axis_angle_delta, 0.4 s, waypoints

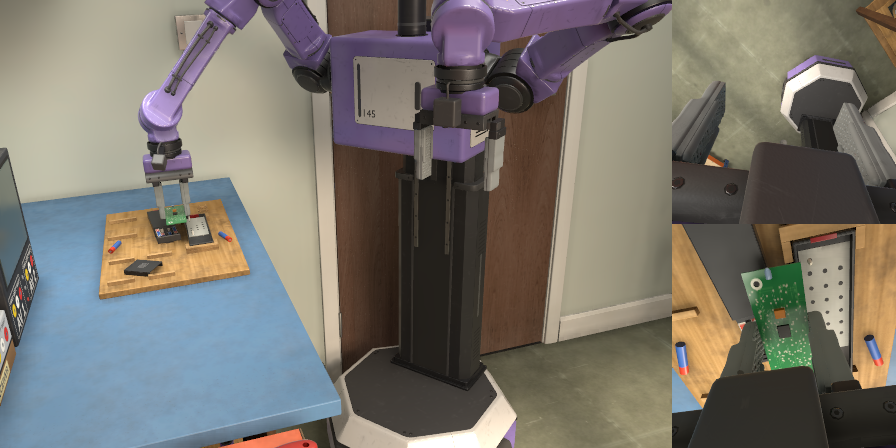R 480 -329 65, 0 0 -100, -80 60 0, 40. L 488 326 250, 0 0 -100, 0 -100 0, 94. Camera 1266 699 526, -74 -56 -38, -59 80 -4

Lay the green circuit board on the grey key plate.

right position: -2.9 2.2 -0.9; rotation: -0.18 0.05 0.98 0.1; gripper: 3.4
left position: 0.0 0.0 0.0; rotation: -0.21 -0.06 0.98 0.1
